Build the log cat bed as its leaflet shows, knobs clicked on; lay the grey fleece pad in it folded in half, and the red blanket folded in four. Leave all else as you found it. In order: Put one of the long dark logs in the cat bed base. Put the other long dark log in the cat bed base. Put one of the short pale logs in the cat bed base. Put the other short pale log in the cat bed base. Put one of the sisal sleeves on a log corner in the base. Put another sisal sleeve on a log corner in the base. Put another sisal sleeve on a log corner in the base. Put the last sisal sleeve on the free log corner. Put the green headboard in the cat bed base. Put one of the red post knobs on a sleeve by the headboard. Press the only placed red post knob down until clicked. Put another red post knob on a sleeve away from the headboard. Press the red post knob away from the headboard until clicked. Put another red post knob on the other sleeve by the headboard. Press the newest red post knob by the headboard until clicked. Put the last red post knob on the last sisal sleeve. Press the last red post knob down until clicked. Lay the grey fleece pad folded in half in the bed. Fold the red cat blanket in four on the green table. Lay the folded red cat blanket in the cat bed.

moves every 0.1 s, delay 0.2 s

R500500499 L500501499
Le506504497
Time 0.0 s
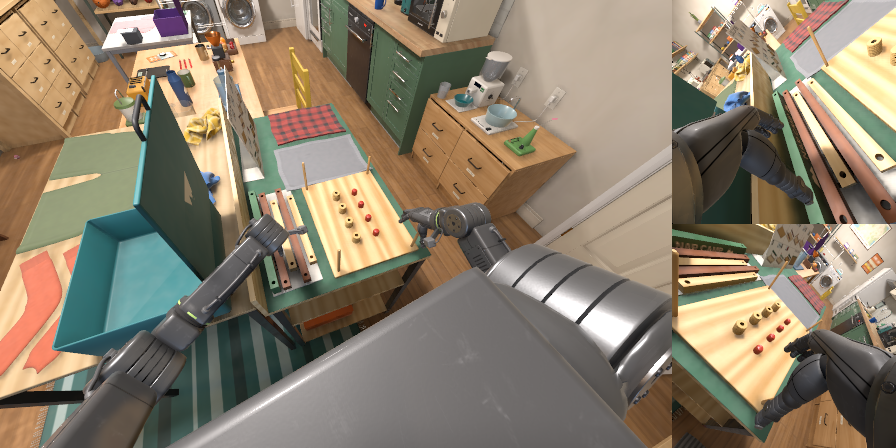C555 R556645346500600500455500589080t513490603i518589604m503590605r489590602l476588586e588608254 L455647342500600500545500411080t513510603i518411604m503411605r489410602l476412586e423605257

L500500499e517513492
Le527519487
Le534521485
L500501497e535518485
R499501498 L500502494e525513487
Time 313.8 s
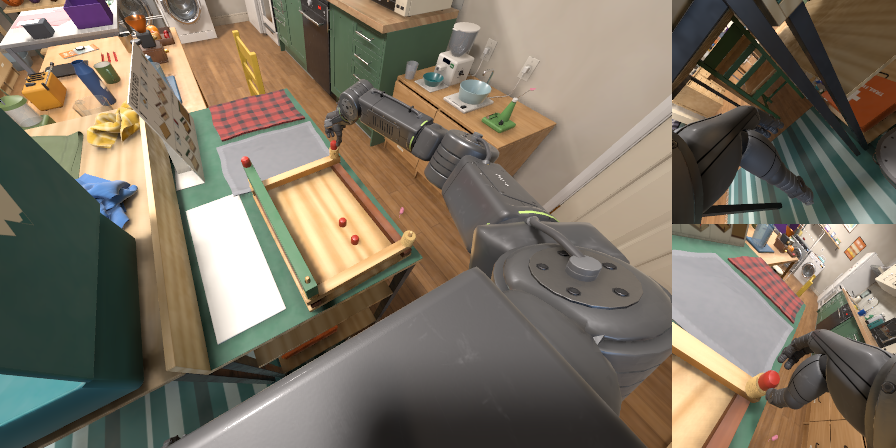C555 R500616417499600503455496589035t513516604i520564605m505563605r492534555l482532550e555571335 L417675218500600500545500411080t513510603i518411604m503410605r489410602l476412586e413574153

R500502499
R500504499
R500506498
R500507499
R500507499
R500507499
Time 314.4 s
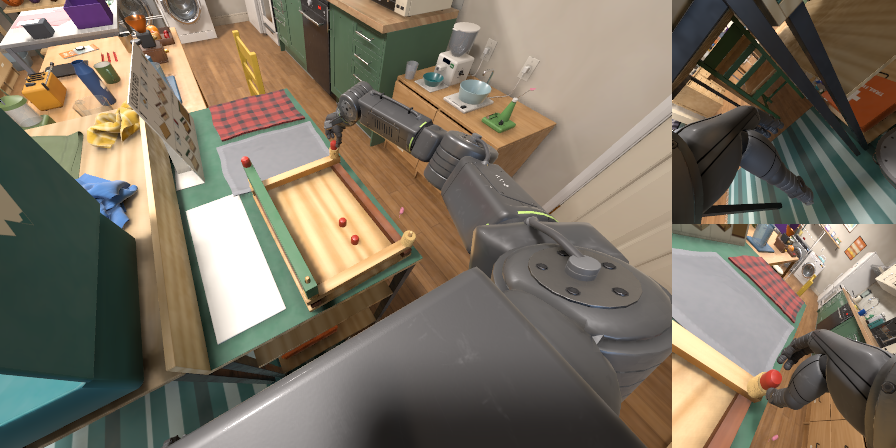C555 R499617417499600503455496589035t513515604i520563605m505563606r492534556l482532550e555571335 L417675218500600500545500411080t513510603i518411604m503410605r489410602l476412586e413574153

R500507499
R500507499
hold
R501503499
hold
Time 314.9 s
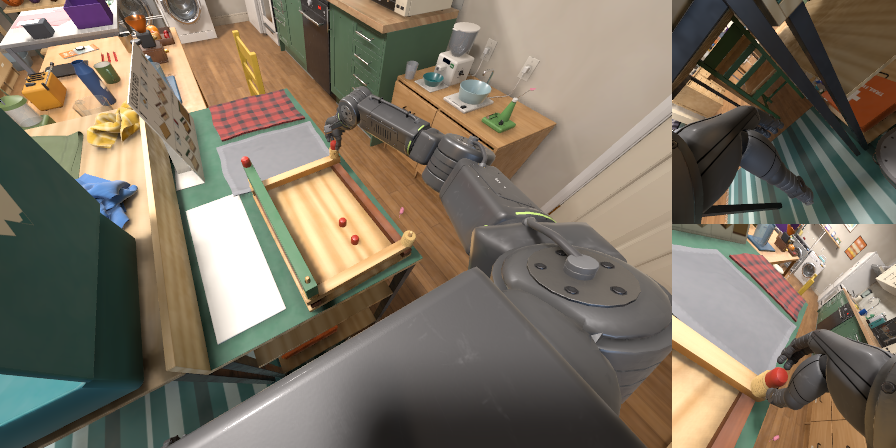C555 R499620417499600503455496589035t513515604i520563605m505563606r492534556l482532550e555572334 L417675218500600500545500411080t513510603i518411604m503410605r489410602l476412586e413574153

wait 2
Rt500504500i500497500m500495499
Ri500496500
Rm500495500
Rt500504500i500496500m500496500
Rm500496500
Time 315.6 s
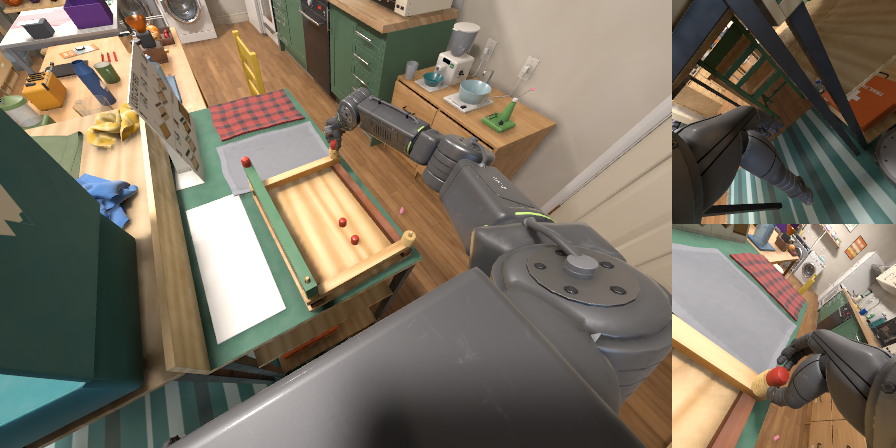C555 R499620417499600503455496589029t513518604i520561605m505559605r492534556l482532550e555572334 L417675218500600500545500411080t513510603i518411604m503410605r489410602l476412586e413574153

Rt500503500i500496500m500495500
Rt500503500i500497500m500495500
Rt500499500i500496500m500495500
Rm500497500
Ri500496500m500501500
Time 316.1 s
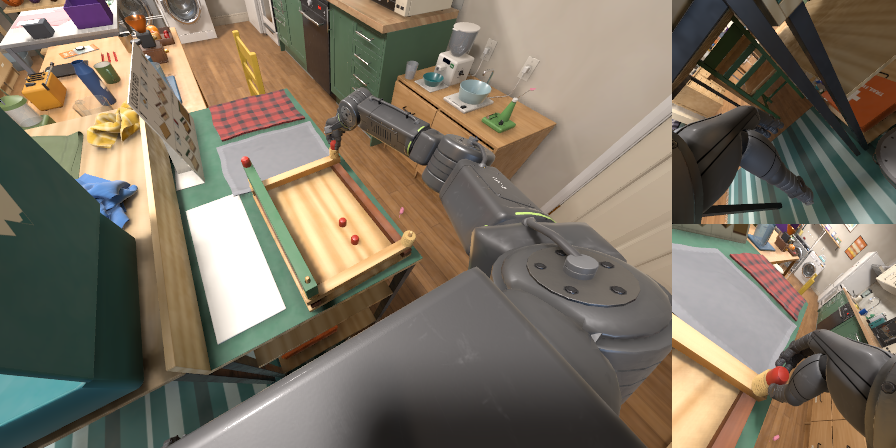C555 R499620417499600503455496589020t513521604i520555605m505553605r492534556l482532550e555572334 L417675218500600500545500411080t513510603i518411604m503410605r489410602l476412586e413574153

Ri500496500
Rt500504500i500499500m500497499r500500499
Rt501509498i499498499m500494498r500500498l501501498
Rt501510498i499497499m500494498r500500497
Rt501510498i499495499m500494498
Rt500509498r500500498l500500498
Rr500500498
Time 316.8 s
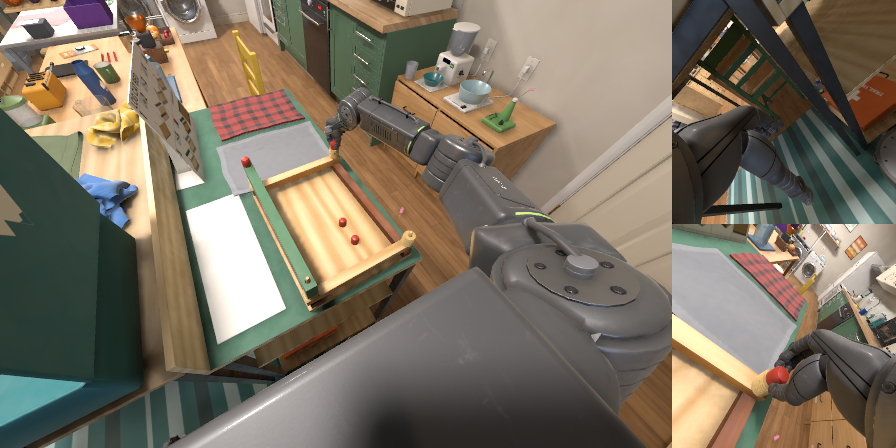C555 R499620417499600503456496589017t513522604i520553605m506551605r492534554l482533549e555572334 L417675218500600500545500411080t513510603i518411604m503410605r489410602l476412586e413574153

Rm499494498r500500498l500500498
hold
Rr500500498l501501498
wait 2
Rr500501498l500500498
R500500499
R500499499
hold
Rr500501499l500501499
R501498499
hold
